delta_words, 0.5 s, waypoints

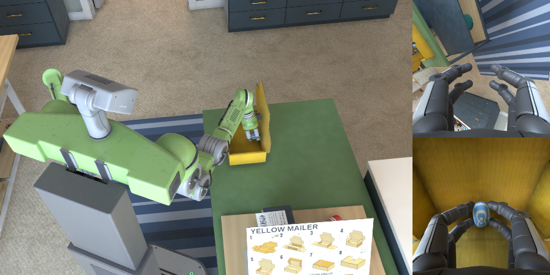R 141 1503 1222, 20 98 1, -9 0 100, 20, tips 19 -18 145, 18 18 146, -18 21 145, -18 -19 146. L -564 1400 1333, 57 82 7, -80 53 29, 33, tips 18 24 146, 18 -24 147, -18 -24 146, -18 24 146. Base. Camera 2350, -4 78 63, 100 5 0

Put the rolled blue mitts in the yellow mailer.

R down 22 away 1 tipaway 0 close 15t500506498i500490497m500489496r499512496 L away 1 tipaway 0 close 1i500499500m500500500r500500500 B500500500
